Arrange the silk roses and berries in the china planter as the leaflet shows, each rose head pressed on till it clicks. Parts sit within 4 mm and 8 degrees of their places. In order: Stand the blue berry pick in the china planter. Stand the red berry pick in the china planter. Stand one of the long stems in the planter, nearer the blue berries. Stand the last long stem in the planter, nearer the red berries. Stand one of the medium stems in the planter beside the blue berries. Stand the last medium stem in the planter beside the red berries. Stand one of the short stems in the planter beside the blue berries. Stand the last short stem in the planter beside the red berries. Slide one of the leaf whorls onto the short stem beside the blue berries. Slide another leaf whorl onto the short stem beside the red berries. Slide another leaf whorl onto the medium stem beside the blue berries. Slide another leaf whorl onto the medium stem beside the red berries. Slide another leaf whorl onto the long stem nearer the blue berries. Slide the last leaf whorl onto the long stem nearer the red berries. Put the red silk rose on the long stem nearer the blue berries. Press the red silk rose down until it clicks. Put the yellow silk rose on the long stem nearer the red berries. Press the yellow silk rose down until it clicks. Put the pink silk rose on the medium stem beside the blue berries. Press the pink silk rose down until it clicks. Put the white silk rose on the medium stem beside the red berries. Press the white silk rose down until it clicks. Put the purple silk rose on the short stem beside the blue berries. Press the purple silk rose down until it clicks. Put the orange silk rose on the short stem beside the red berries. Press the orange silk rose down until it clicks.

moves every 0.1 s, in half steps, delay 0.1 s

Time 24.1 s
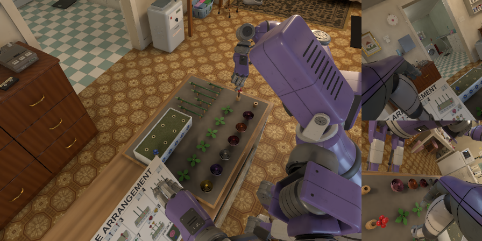C552 R554688453470595496511500401026t515518624i515575625m506543574r490540566e631652467 L494638300476588542560547436096t515512623i521394624m504394625r487393622e563653227

R536540533502482499500
R517546517
R506530505
hold
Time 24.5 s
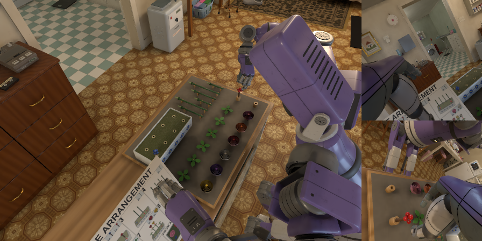C552 R560696459471596493522500402026t515518624i515575625m506543574r490540566e634653466 L494638300476588542560547436096t515512623i521394624m504394625r487393622e563653227

hold
hold
R498518501t500505500i500495500
R498536501
R500540500i500495500
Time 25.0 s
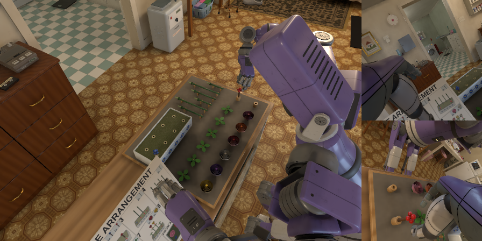C552 R560698459472596494522500402025t515519624i515575625m506543574r490540566e634653466 L494638300476588542560547436096t515512623i521394624m504394625r487393622e563653227

R500534500t500503500i500495500
R500524500t500503500i500495500
R500514500t500503500i500495500
Rt500503500i500495500
